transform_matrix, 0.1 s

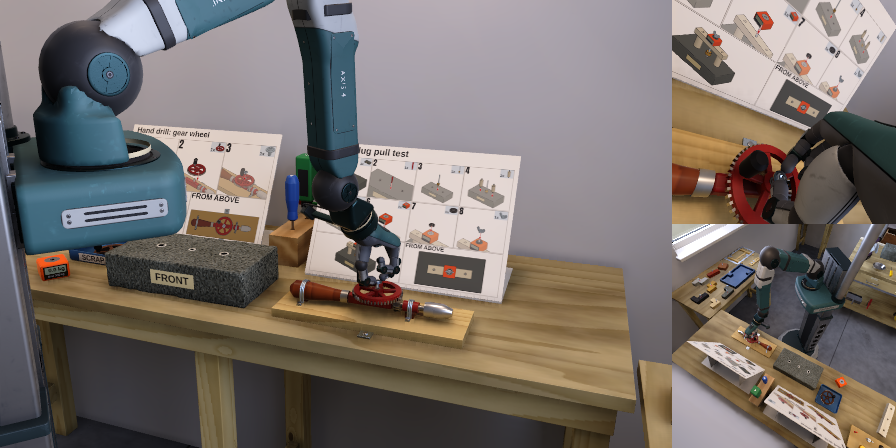R 526 127 71, 0 0 -100, 97 23 0, 4, tips 17 33 107, 18 60 108, 6 44 67. Base. Camera -22 -838 557, 41 86 -32, 90 -43 0
matrix: -0.228 0.974 0.000 0.526 0.974 0.228 0.002 0.127 0.002 0.000 -1.000 0.071; gripper: 0.004; thumb: 0.017 0.033 0.107; index: 0.018 0.060 0.108; middle: 0.006 0.044 0.067
base: 0.000 0.000 0.000

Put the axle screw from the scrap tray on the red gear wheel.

matrix: -0.230 0.973 0.000 0.526 0.973 0.230 0.004 0.127 0.004 0.001 -1.000 0.068; gripper: 0.001; thumb: 0.018 0.035 0.105; index: 0.018 0.058 0.106
